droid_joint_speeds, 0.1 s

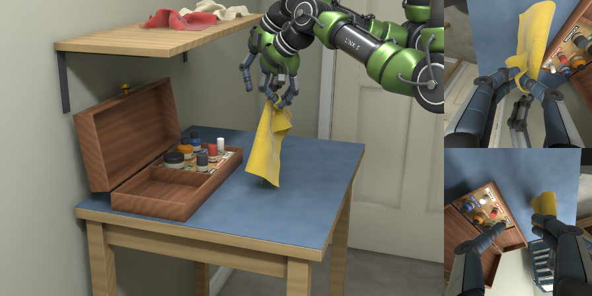R joints -25 -9 124 -21 -80 -135, 435 -78 235, 5 16 -99, -94 33 0, 45, tips 0 -32 146, 12 30 147, -12 31 147. L joints -37 -19 128 -16 -66 -124, 369 -6 224, 7 -40 -91, 98 18 0, 0, tips 0 8 146, 12 -5 146, -12 -4 148. Torso joints 799. Base. Camera 92 1270 559, 30 -90 -33, -95 -31 0

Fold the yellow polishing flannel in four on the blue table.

[0.20, -0.01, 0.23, 0.13, -0.14, -0.24, 0.64, 0.000, 0.000, 0.000, 0.000, 0.000, 0.000, 0.000, 0.000, 0.000, -0.01, 0.03, 0.14, -0.04, -0.22, -0.08, 1.00, 0.000, 0.000, 0.000, 0.000, 0.000, 0.000, 0.000, 0.000, 0.000, 0.000, 0.000, 0.000, 0.00]
